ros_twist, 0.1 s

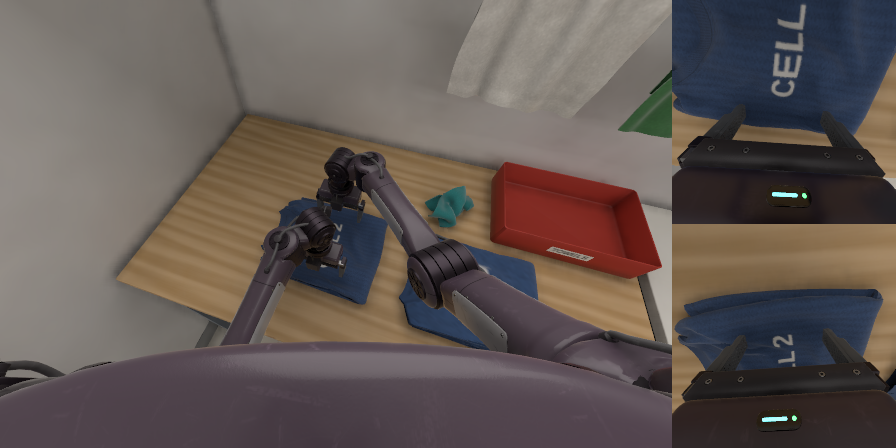R 584 -5 62, 0 -1 -100, -30 -95 1, 110. L 410 50 62, 0 -1 -100, -30 -95 0, 110. Base. Head 0 58. Camera 127 12 741, 52 -1 -85, 0 -100 1

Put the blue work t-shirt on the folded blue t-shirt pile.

right_twist: {linear: {x: -0.006, y: -0.016, z: 0.003}, angular: {x: 0.04, y: -0.01, z: 0.00}}
right_gripper: {position: 0.110}
left_twist: {linear: {x: -0.005, y: -0.016, z: 0.003}, angular: {x: 0.00, y: 0.00, z: 0.00}}
left_gripper: {position: 0.110}
cmd_vel: {linear: {x: -0.050, y: -0.242}, angular: {z: 0.00}}
head: {pan: 0.00, tilt: 0.00}
